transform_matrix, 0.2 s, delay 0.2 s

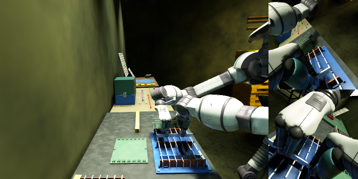R 726 118 84, 0 7 -100, 0 100 7, 0, tips 22 48 152, 25 65 154, 9 56 79. L 627 118 85, 1 -8 -100, 0 100 -8, 0, tips 22 -49 152, 25 -66 155, 9 -55 79. Base. Camera 869 1078 558, 3 -98 -20, -100 -3 -4
right matrix: -1.000 -0.002 -0.001 0.726 -0.002 0.998 0.069 0.118 0.001 0.069 -0.998 0.084; gripper: 0.000; thumb: 0.022 0.048 0.152; index: 0.025 0.065 0.154; middle: 0.009 0.056 0.079
left matrix: -1.000 0.000 0.009 0.627 -0.001 0.997 -0.078 0.118 -0.009 -0.078 -0.997 0.085; gripper: 0.000; thumb: 0.022 -0.049 0.152; index: 0.025 -0.066 0.155; middle: 0.009 -0.055 0.079
base: 0.000 0.000 0.000

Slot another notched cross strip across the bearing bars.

right matrix: -1.000 -0.005 0.004 0.724 -0.004 0.997 0.072 0.215 -0.004 0.072 -0.997 0.082; thumb: 0.026 0.081 0.136; index: 0.032 0.033 0.136
left matrix: -1.000 0.003 0.006 0.625 0.002 0.997 -0.073 0.216 -0.006 -0.073 -0.997 0.082; thumb: 0.026 -0.083 0.136; index: 0.033 -0.031 0.135
